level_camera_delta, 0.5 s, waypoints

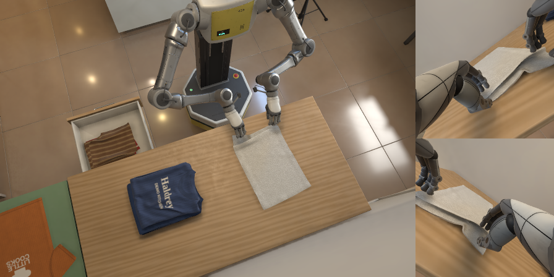R 185 1596 600, 19 94 -28, 40 -33 -86, 26, tips 15 30 134, 25 72 135, 7 72 135, -12 72 132. L 356 1601 670, 2 95 -30, -24 29 93, 26, tips 15 -29 134, 25 -72 135, 6 -72 135, -11 -72 131. Base. Camera 2459, 0 94 33, 100 0 0

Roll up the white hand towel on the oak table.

R500500501500500500499t500500500i500499500m500501500r500501500 L499496499494500498501t500499500i500500500m500500500r500500500 B500500500
